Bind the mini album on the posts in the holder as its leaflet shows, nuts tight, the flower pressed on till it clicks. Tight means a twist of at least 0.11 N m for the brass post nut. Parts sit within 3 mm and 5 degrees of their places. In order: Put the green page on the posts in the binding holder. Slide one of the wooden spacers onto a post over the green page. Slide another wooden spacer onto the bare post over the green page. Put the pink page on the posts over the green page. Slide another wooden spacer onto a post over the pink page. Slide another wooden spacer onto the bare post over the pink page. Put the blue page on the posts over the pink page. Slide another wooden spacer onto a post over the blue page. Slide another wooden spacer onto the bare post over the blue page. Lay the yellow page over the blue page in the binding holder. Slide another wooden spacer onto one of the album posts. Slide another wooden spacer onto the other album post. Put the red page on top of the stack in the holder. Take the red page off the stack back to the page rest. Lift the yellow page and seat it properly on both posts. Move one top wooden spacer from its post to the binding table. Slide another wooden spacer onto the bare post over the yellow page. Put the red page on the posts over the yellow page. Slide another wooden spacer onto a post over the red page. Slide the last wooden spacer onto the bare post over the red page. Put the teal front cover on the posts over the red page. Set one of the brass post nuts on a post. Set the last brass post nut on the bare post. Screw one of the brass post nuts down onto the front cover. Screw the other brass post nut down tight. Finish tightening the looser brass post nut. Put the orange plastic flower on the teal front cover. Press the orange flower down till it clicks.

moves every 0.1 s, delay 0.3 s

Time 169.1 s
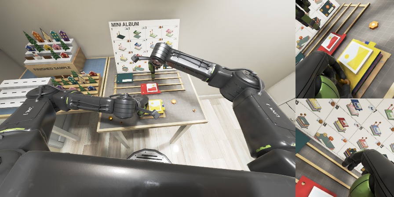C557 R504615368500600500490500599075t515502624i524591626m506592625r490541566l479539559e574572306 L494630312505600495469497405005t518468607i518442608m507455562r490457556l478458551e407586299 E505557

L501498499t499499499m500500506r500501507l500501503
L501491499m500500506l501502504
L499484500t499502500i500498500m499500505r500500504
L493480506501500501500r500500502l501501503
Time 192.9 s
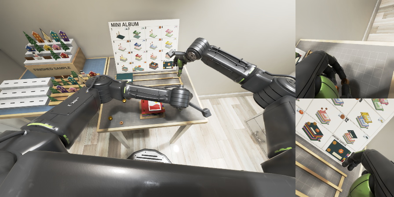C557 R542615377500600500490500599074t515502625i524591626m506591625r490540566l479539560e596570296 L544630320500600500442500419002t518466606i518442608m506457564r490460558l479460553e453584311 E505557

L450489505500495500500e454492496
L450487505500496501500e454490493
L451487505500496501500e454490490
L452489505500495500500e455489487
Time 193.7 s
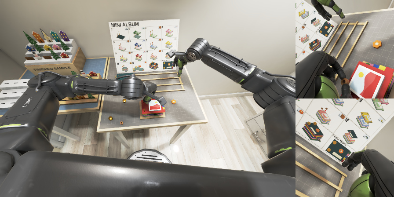C557 R542615377500600500490500599074t515502625i524591626m506591625r490540566l479539560e597570296 L499620324500600500455500411003t518466606i518442608m506455563r490458556l478459551e412577307 E505557

hold
hold
hold
hold
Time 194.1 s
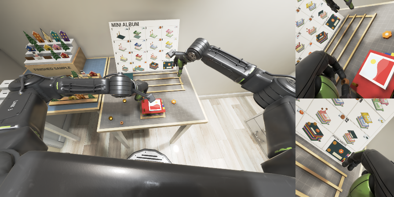C557 R542615377500600500490500599074t515502625i524591626m506591625r490540566l479539560e597570296 L491619325500600500457500410003t518466606i518442608m506455563r490458556l478459551e403575302 E505557

hold
hold
L501499499
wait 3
L501504498
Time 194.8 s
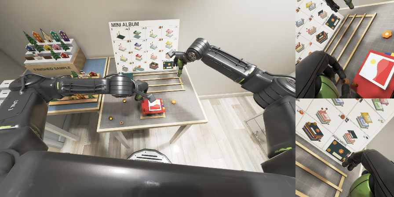C557 R542615377500600500490500599074t515502625i524591626m506591625r490540566l479539560e597570296 L491619325500600500457499410003t518466606i518442608m506455563r490458556l478459551e403575302 E505557

L502508497
L501509497
L500507498
L500506499
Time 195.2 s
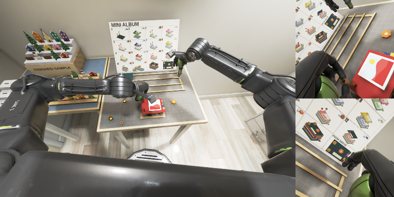C557 R542615377500600500490500599074t515502625i524591626m506591625r490540566l479539560e597570296 L492621325500600499457499410003t518466606i518442608m506455563r490458556l478459551e404576302 E505557

L500505499
L500504499
L500504499
L500506499
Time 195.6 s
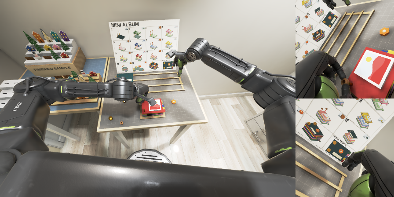C557 R542615377500600500490500599074t515502625i524591626m506591625r490540566l479539560e597570296 L492624325500600499457499410003t518466606i518442608m506455563r490458556l478459551e404578302 E505557

L500507499
L500506499
L500505499t501496499i501505498r500499499
Lt500499500i500502499r500499500
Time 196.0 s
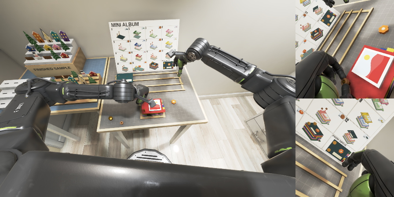C557 R542615377500600500490500599074t515502625i524591626m506591625r490540566l479539560e597570296 L492627325500600499457499410003t518466606i518442608m506455563r490458556l478459551e404579301 E505557

Lt500501500i500499500r500501500
Lt500504500i500497500r500501500
Lt500504500i500496500
Lt500503500
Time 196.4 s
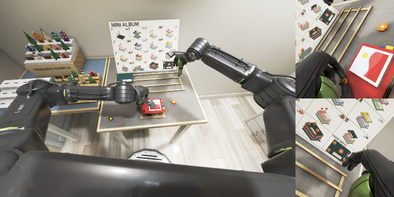C557 R542615377500600500490500599074t515502625i524591626m506591625r490540566l479539560e597570296 L492629325500600499457499410003t518466606i518442608m506455563r490457556l478459551e404581300 E505557

Lt500501500i499497500m500501504r500501502l500500502
Lm500502507r500501506l500501503
L500497499m500502507r500500505l501502506
L500489499m500500506r500500503
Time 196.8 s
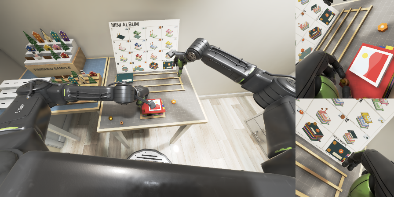C557 R542615377500600500490500599074t515502625i524591626m506591625r490540566l479539560e597570296 L492629325500600499457499410010t518470606i518437608m506455563r490458556l478459551e404581300 E505557

L500480499m500500505r500500502l500500503e499488505
L500476499r500500502l500500502e499485506
L500477499l500500502
L499486499501500500500r500500502
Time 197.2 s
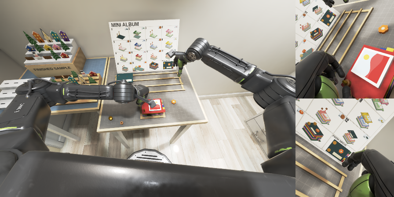C557 R542615377500600500490500599074t515502625i524591626m506591625r490540566l479539560e597570296 L492627325500600500457500410009t518471606i518436608m506457571r490459562l479461557e404580301 E505557

Lr500500502
hold
Lr500501501
B500500501
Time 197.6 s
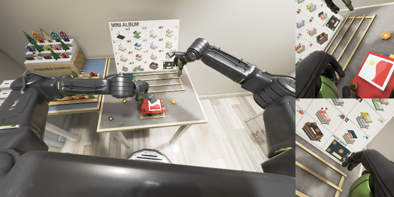C557 R542615377500600500490500599074t515502625i524591626m506591625r490540566l479539560e597570296 L492619325500600501457501410009t518471606i518436608m506457574r490459564l479460559e404575303 E505557

B499499509
B496496525
L500499498 B494493541
R500498498500500500500 B492492554
B491491562
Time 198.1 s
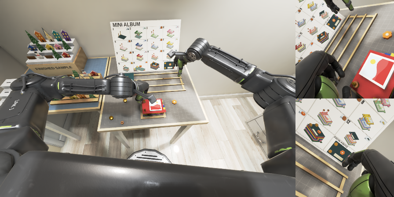C557 R542615377500600500490500599074t515502625i524591626m506591625r490540566l479539560e598570295 L492619325500600500457500410009t518471606i518436608m506457574r490460566l479460559e404575303 E505557

B491490565
L500499500 B491490563
B492491556
B494493544
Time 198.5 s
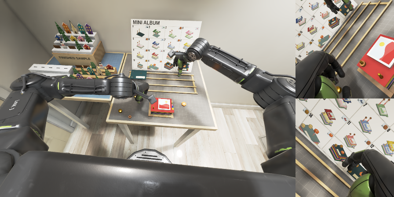C557 R542615377500600500490500599074t515502625i524591626m506591625r490540566l479539560e598570294 L492619324500600501457501410009t518471606i518436608m506457574r490460566l479460559e405575306 E505557

B496496529
B498498512
hold
hold
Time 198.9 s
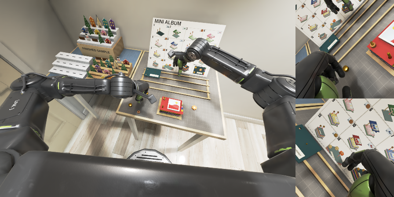C557 R542615377500600500490500599074t515502625i524591626m506591625r490540566l479539560e597570296 L492619325500600501457501410009t518471606i518436608m506457574r490460566l479460559e404575303 E505557

hold
hold
L498502495500498500500t500502501i500498500
L495507491500496500500
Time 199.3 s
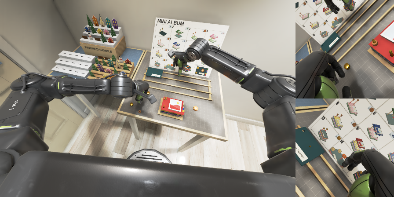C557 R542615377500600500490500599074t515502625i524591626m506591625r490540566l479539560e597570296 L492619325500600500457500410009t518471606i518436608m506457574r490460566l479460559e404575302 E505557

L491515484500492500500t500502500
L488520479500489500500
L488523479500489500500
L491522483500492500500
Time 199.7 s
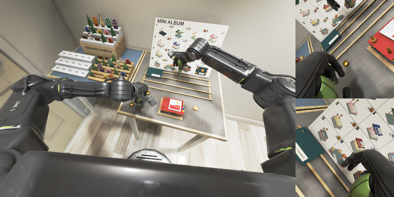C557 R542615377500600500490500599074t515502625i524591626m506591625r490540566l479539560e597570296 L491621322500600500461500408012t518472607i518434608m506457574r490460566l479460559e404576302 E505557

L495518490500496500500
L497513495
L499507498
hold
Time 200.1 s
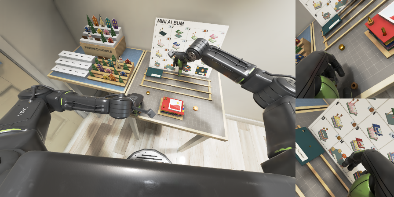C557 R542615377500600500490500599074t515502625i524591626m506591625r490540566l479539560e597570296 L487630315500600500474500404013t518473606i518434608m506457574r490460566l479460559e403584298 E505557

hold
hold
L501506501500499501500e503500502
L502513503
L502514503
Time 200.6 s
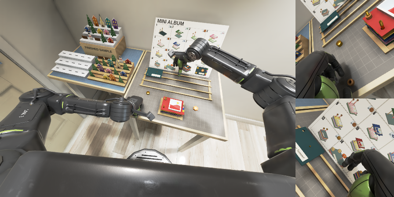C557 R542615377500600500490500599074t515502625i524591626m506591625r490540566l479539560e597570296 L486634314500600500475500403013t518473606i518434608m506457574r490460566l479460559e402587296 E505557

L501513500
L500507499
hold
hold
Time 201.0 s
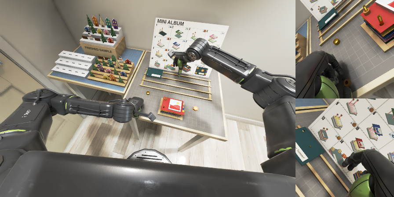C557 R542615377500600500490500599074t515502625i524591626m506591625r490540566l479539560e597570296 L487639315499600500476500403013t518473606i518434608m506457574r490460566l479460559e403588296 E505557

Lt500495500i501505500
hold
Li500505500
Lt500498500i500505500
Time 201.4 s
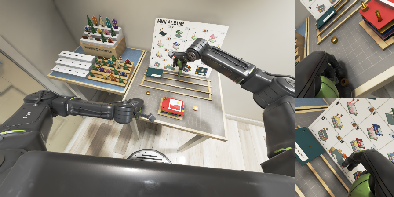C557 R542615377500600500490500599074t515502625i524591626m506591625r490540566l479539560e597570296 L487641315500600500476500403013t518473606i518434608m506457574r490460566l479460559e404589296 E505557

Li500505500
Lt500498500i501505500
Lt500500499i500501499
Lt500498498i500502498m500500498r500499499l500500499
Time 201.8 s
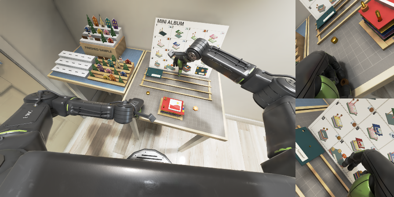C557 R542615377500600500490500599074t515502625i524591626m506591625r490540566l479539560e597570296 L487641315500600500476500403004t518468606i518440608m506457574r490460566l479460559e403589296 E505557

Lt501495497i501504497m500500497r500500497l500500497
Lm500500497l501500497
Lt500495498i501506498m500500497r500500497
L500495499t500495498m500500497r500500497l501499498
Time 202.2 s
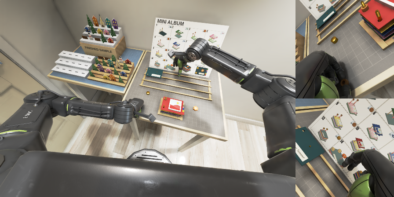C557 R542615377500600500490500599074t515502625i524591626m506591625r490540566l479539560e597570296 L487641315499600500476500403003t518467606i518442607m506457573r490460565l479460559e403589296 E505557

L501490499m500500497l500500498
L504485501500499500500m500500497r500500497l500500498
L510483502500497500500m500500497l500500498
L519486505500491500500m500500497r500499497l500499498e528502516
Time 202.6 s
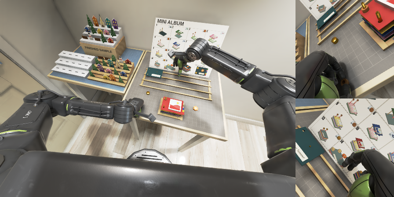C557 R542615377500600500490500599074t515502625i524591626m506591625r490540566l479539560e597570296 L487639315500600500476500403002t518467606i518442608m507457569r491460561l479460555e404589296 E505557

L527490507500486500500e542507518
L533488507500483500500m500499498r499499498l500499498e551509517
L535484504500482500500
L534480500500483500500e556501512
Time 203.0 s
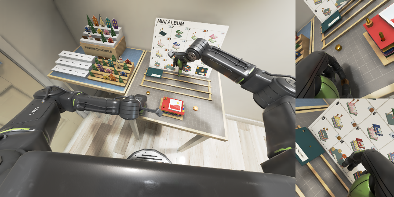C557 R542615377500600500490500599074t515502625i524591626m506591625r490540566l479539560e597570296 L493633317500600500485500401002t518467606i518442608m507457565r491459558l479459553e410588300 E505557

L532478496500483500500m500499499r500498499e553479519
L527478495500483500500e548454524
L522481495500485500500e541447520
L516487496500490500500e529465510
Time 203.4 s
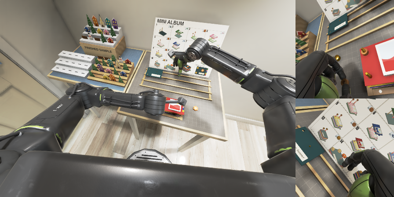C557 R542615377500600500490500599074t515502625i524591626m506591625r490540566l479539560e597570296 L508626318500600499511499401003t518467606i518442608m507455564r490459556l478459551e433591307 E505557

L511493497500495500500e517485503
L505497498e509495500
hold
L499499499
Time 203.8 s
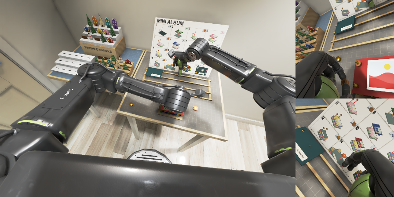C557 R542615377500600500490500599074t515502625i524591626m506591625r490540566l479539560e596570296 L516620317499600500529500404003t518467606i518442608m507455563r490457556l478459551e450573315 E505557

hold
L500500499
L501504499e502498500
L501507499e501496501
L500507499e501496501
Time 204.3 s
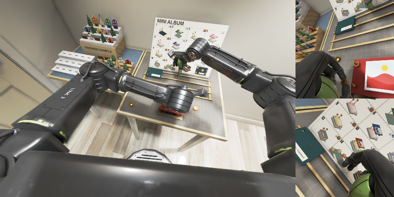C557 R542615377500600500490500599074t515502625i524591626m506591625r490540566l479539560e597570296 L518619317499600500531500405003t518467606i518442608m507455563r490457556l478459551e453572315 E505557

L500506499e501495501
L499505499e501494501
L499504499e501494501
L499504499e502494501
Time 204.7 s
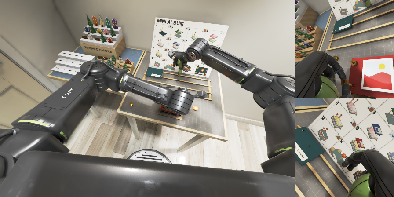C557 R542615377500600500490500599074t515502625i524591626m506591625r490540566l479539560e597570296 L518622317499600500531500405003t518467606i518442608m507455563r490457556l478459551e453571315 E505557

L499504499e501495501
L499506499i501507496e501499500
L499507499
L499506499
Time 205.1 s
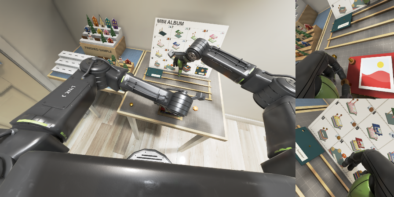C557 R542615377500600500490500599074t515502625i524591626m506591625r490540566l479539560e597570296 L518625317499600500531500405003t518466606i518442608m507455563r490457556l478459551e454568316 E505557

L499504499t500496498i501505497
Lt500499500i500502500
L499502499t500502501i500499501
Lt500504501i499497500
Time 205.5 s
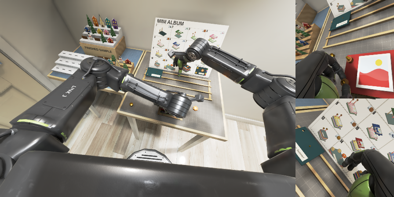C557 R542615377500600500490500599074t515502625i524591626m506591625r490540566l479539560e597570296 L518627317499600500531500405003t518467606i518442608m507455563r490457556l478459551e454568316 E505557

Lt500505501i499496500
Lt500503500
Lt500500499i500497500m500501505r500502503l500502502
Lm500501506r500502506l500502505
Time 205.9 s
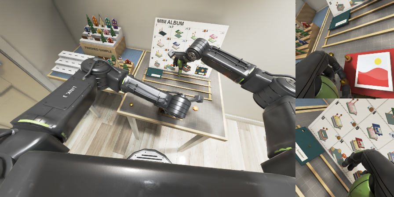C557 R542615377500600500490500599074t515502625i524591626m506591625r490540566l479539560e596570296 L518629317499600500531500405005t518468607i518441608m507455563r490457556l478459551e454569316 E505557

L499498499m500500506r500502506l500501504
L499491499m500500506r500500503e502488502
L498483499500501500500m500501505r500500502l501500502e501477504
L493482500500506500500r500500502e492479504
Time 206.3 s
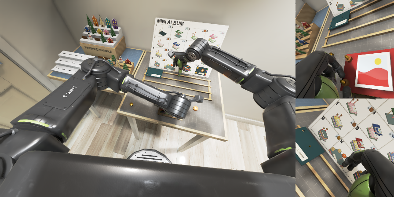C557 R542615377500600500490500599074t515502625i524591626m506591625r490540566l479539560e597570296 L518629317499600500531500405010t518471606i518436608m507456567r490459559l478460553e454569316 E505557

L487485501500510500500m500500502l500500502e481484504
L482489502500514499500r500500502l500500502e470485504
L479493502500517499500r500500502
L478494502500518500500r500500502l500500502
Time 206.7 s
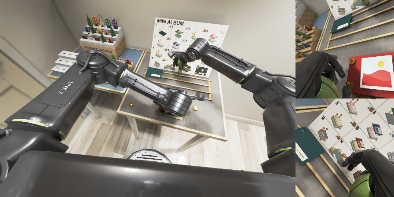C557 R542615377500600500490500599074t515502625i524591626m506591625r490540566l479539560e596570296 L517623317499600500527500404009t518470606i518436608m507457573r490460563l479461557e453562317 E505557

L478494502500519500500
L478494502500519500500e456495495
L478495502500518500500
L478495503500517500500
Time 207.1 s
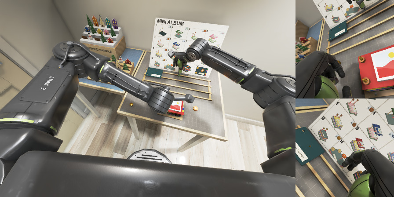C557 R542615377500600500490500599074t515502625i524591626m506591625r490540566l479539560e597570296 L510620318500600500507500400009t518470606i518436608m507456574r490460565l479461559e439556318 E505557

L478494503500518500500
L478494502500518499500
L478495502500518499500
L479495502500518500500
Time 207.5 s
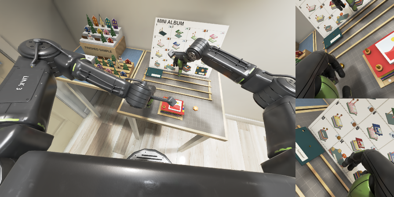C557 R542615377500600500490500599074t515502625i524591626m506591625r490540566l479539560e597570296 L500618319500600500475500403009t518470606i518436608m507456574r490460566l478461560e421553314 E505557

L480495502500517500500e467489479
L485496502500512500500
L491496501501508500500
L496497500
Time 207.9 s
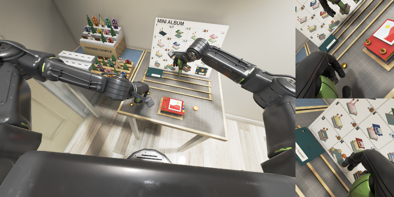C557 R542615377500600500490500599074t515502625i524591626m506591625r490540566l479539560e597570296 L490616320500600500449500414009t518470606i518436608m507456574r490460566l478461560e403550306 E505557

hold
hold
hold
Lt500503505i499496506m499500504
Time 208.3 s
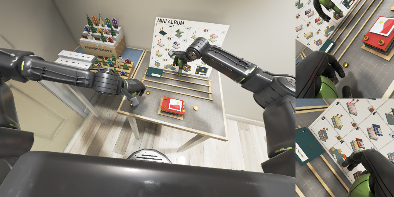C557 R542614377500600500490500599074t515502625i524591626m506591625r490540566l479539560e597569296 L486614321500600501438501422009t518470606i518436608m507456574r490460566l478461560e396546300 E505557

Lt500514514i500483515m499496522
Lt500528518i502469516m498474543
Lt500532512i505467509m499449544
Lt498526503i506478501m500445526
Lt497514498m502467506
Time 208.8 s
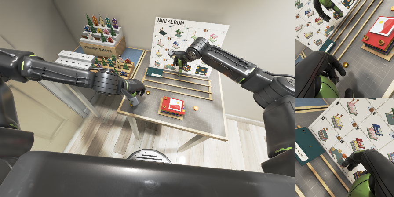C557 R542614377500600500490500599074t515502625i524591626m506591625r490540566l479539560e597569296 L486614321500600501438501421017t518475613i517429617m506457582r490460566l478461560e396546300 E505557

Lt498507498i502497499m502484499
Lt499503499
hold
hold
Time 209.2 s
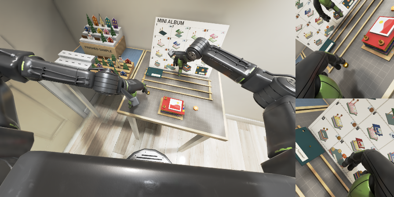C557 R542614377500600500490500599074t515502625i524591626m506591625r490540566l479539560e597569296 L486614321500600501438500421096t516509624i523395625m505400626r490460566l478461560e396546300 E505557

R499499499t500498500i500502500m500502500
R492500501500502500500t500491500i500509500m500509500
R483503503500505500500m500508500
R469506507499509500500
R457508510499512500500
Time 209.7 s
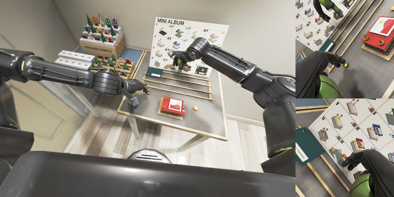C557 R542614377500600500490500600077t515501625i524593626m506593625r490540566l479539560e597569296 L486614321500600501438500421096t515512623i524394624m506394625r490460566l478461560e395546300 E505557

R451508511499514499500e446501522
R451509511499514499500e442499519
R455509510500513500500e443500514
R462512508500512500500
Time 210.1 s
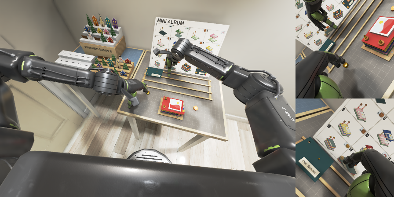C557 R526618380499600498505502600092t515493625i524600626m506600625r490540566l479539560e584571302 L486614321500600501438500421096t515512623i524394624m506394625r490460566l478461560e396546300 E505557

R476513505500508500500
R489513501
R497508500
hold
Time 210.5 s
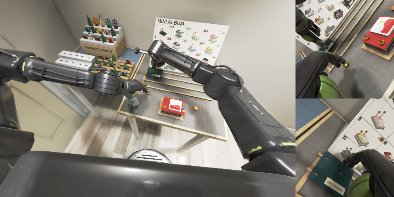C557 R508624385499600496524504597092t515493625i524600626m506600625r490540566l479539560e560572308 L486615321500600501438501421096t515512623i524394624m506394625r490460566l478461560e396547300 E505557

R501499498
hold
hold
hold
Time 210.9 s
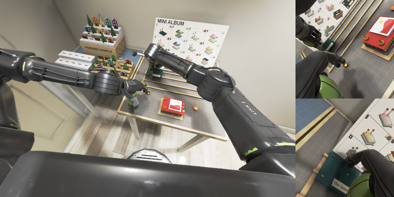C557 R506627385499600497525504597092t515493625i524600626m506600625r490540566l479539560e555573308 L486615321500600501438500421096t515512623i524394624m506394625r490460566l478461560e396547300 E505557

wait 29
R501505498
R501511498500501500500
R501512498
R500509498
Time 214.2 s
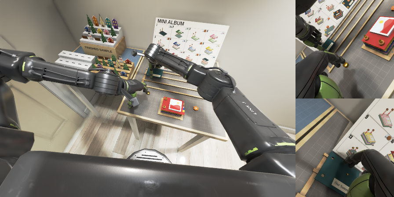C557 R506627385499600497525504597092t515493625i524600626m506600625r490540566l479539560e555574308 L486615321500600501438501421096t515512623i524394624m506394625r490460566l478461560e396547300 E505557

R499505495
R499503490
R498502488
R498502489
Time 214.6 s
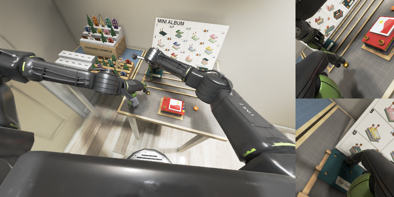C557 R506632385499600497526503597092t515493625i524600626m506600625r490540566l479539560e554576307 L486615321500600501438501421096t515512623i524394624m506394625r490460566l478461560e396547301 E505557

R500499493m501495501
R501496497
R503495504500500500500m500495501
R505495512502500500500m500499501
